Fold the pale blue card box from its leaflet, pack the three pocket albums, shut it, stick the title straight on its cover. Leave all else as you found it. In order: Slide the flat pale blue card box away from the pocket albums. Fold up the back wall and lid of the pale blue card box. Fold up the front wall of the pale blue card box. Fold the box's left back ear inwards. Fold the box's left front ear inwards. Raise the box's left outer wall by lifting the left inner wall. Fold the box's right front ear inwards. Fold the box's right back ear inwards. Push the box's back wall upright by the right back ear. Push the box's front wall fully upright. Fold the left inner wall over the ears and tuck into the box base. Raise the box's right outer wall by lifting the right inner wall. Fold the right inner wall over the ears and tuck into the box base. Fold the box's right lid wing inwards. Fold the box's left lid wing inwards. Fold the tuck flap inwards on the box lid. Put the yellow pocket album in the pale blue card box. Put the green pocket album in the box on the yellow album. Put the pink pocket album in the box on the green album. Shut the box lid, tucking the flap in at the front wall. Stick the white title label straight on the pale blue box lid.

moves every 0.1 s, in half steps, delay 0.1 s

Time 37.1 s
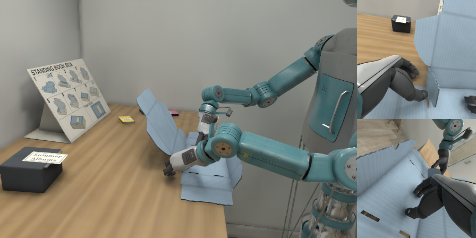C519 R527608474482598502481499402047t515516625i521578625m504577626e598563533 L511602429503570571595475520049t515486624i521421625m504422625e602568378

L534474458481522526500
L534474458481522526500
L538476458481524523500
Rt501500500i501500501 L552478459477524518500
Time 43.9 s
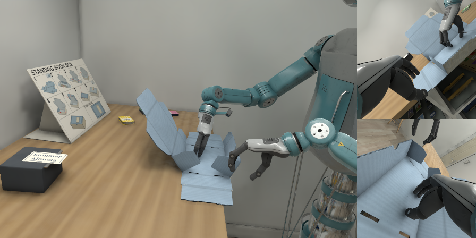C519 R527608474482598501481498402047t516515624i522577626m504577626e598563533 L553594413463593508591538483047t515484624i521422625m504423625e643572356

Ri500501500 L474538455504498538500
L476548466505498529500
Rt501501500 L482558479503498521500
L479556492
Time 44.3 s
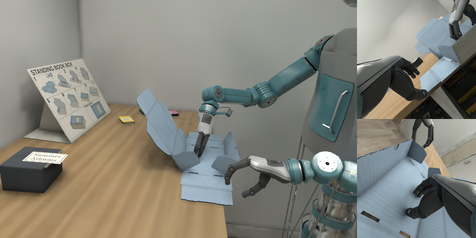C519 R527608474482598502481499402046t515516625i521578626m504577626e598563533 L547602404442581510579559486047t515484624i521422625m504423625e657573359

L469548500501500503500
Ri501500500 L457528504
Rt501500500 L452510505
L465486504
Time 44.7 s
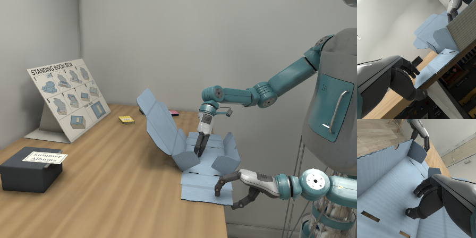C519 R527608474482598502481499402046t515516625i521578625m504577626e598563533 L541610404439579511578562486047t515484624i521422625m504423625e655577367

L483466501
L496452502
Rt501500500 L495444504
L494438513e479484470
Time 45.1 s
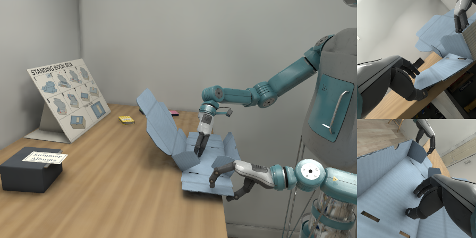C519 R527608474482598502481499402047t515516625i521578625m504577626e598563533 L538603404439579510578561486048t515485624i521422625m504423625e650576364

L496430526t500498501e473488476
L498428537
L500432545t500496500
L499440554
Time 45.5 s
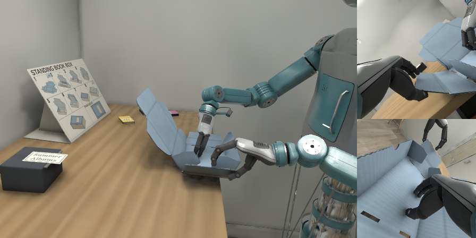C519 R527608474482598502481499402047t515516624i521578625m504577626e598563533 L537588410439579510578561487049t515487625i521422625m504423625e645574360

L501450562t500495500
L503460570
L504466576t501497500
L503478578e472522563
